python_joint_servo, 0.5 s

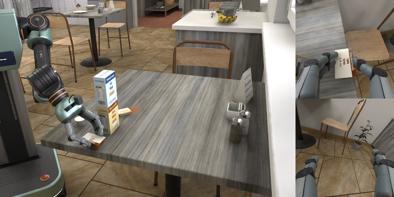R joints -39 35 112 115 -16 -27, 402 -256 590, 81 48 -34, 58 -72 38, 126, tips 0 -75 146, 12 74 147, -12 74 147. L joints 42 -6 81 -32 -91 113, 700 298 781, 48 44 -75, 55 -83 -13, 33, tips 0 26 145, 12 -24 147, -12 -26 147. Torso joints 478. Camera 1426 164 1252, -82 37 -43, 42 91 -3
right.servo_j([-0.679, 0.602, 1.957, 2.014, -0.286, -0.475])
right.gripper.move(0.126)
right.move_thumb(0.000, -0.075, 0.146)
right.move_index(0.012, 0.074, 0.147)
right.move_middle(-0.012, 0.074, 0.147)
left.servo_j([0.732, -0.109, 1.421, -0.565, -1.587, 1.978])
left.gripper.move(0.033)
left.move_thumb(0.000, 0.026, 0.145)
left.move_index(0.012, -0.024, 0.147)
left.move_middle(-0.012, -0.026, 0.147)
torso.move(0.478)

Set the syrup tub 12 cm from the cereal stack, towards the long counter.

left.servo_j([0.717, -0.107, 1.417, -0.562, -1.569, 1.986])
left.gripper.move(0.019)
left.move_thumb(0.000, 0.018, 0.142)
left.move_index(0.012, -0.018, 0.145)
left.move_middle(-0.012, -0.017, 0.145)
